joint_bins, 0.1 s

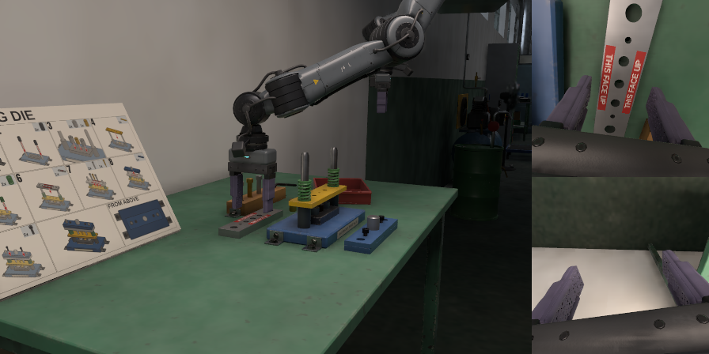R joints 48 73 -84 133 -71 -32 144, 244 -306 1067, 0 0 -100, 0 100 0, 94. L joints 22 24 23 42 -32 -69 -103, 465 553 897, 0 1 -100, 98 -21 0, 66. Torso joints 678. Base. Camera 139 1605 1160, 27 -95 -18, -96 -27 0

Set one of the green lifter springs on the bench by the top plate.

128 128 128 128 128 128 128 255 124 123 142 148 114 111 133 116 128 128 128 128
